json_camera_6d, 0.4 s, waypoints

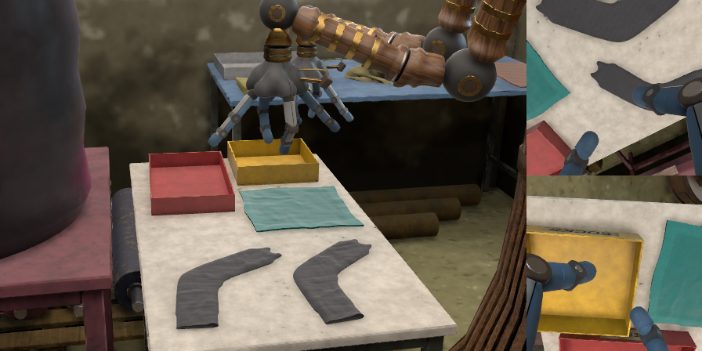R 124 -179 2229, -1 94 35, -51 30 -81, 62, tips 0 -41 179, 145 0 159, 0 40 179, -145 0 159. L 28 -76 1641, -1 94 35, 40 32 -86, 62, tips 0 41 179, 145 0 158, 0 -40 179, -145 0 158. Base. Camera 808, 1 -94 -35
{"right": {"position": [0.124, -0.179, 2.229], "rotation": [0.859, 0.188, -0.476, -0.512, 0.295, -0.807], "gripper": 0.062, "thumb": [0.000, -0.041, 0.179], "index": [0.145, 0.000, 0.159], "middle": [0.000, 0.040, 0.179], "ring": [-0.145, 0.000, 0.159]}, "left": {"position": [0.028, -0.076, 1.641], "rotation": [0.918, -0.128, 0.375, 0.396, 0.325, -0.859], "gripper": 0.062, "thumb": [0.000, 0.041, 0.179], "index": [0.145, 0.000, 0.158], "middle": [0.000, -0.040, 0.179], "ring": [-0.145, 0.000, 0.158]}, "base": [0.000, 0.000, 0.000]}

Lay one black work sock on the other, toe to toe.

{"right": {"position": [0.124, -0.157, 2.238], "rotation": [0.859, 0.188, -0.476, -0.512, 0.295, -0.807], "gripper": 0.063, "thumb": [0.000, -0.041, 0.179], "index": [0.146, 0.000, 0.158], "middle": [0.000, 0.041, 0.179], "ring": [-0.146, 0.000, 0.158]}, "left": {"position": [0.027, -0.054, 1.649], "rotation": [0.918, -0.129, 0.374, 0.396, 0.324, -0.859], "gripper": 0.063, "thumb": [0.000, 0.040, 0.179], "index": [0.146, 0.000, 0.158], "middle": [0.000, -0.040, 0.179], "ring": [-0.146, 0.000, 0.158]}, "base": [0.000, 0.000, 0.000]}
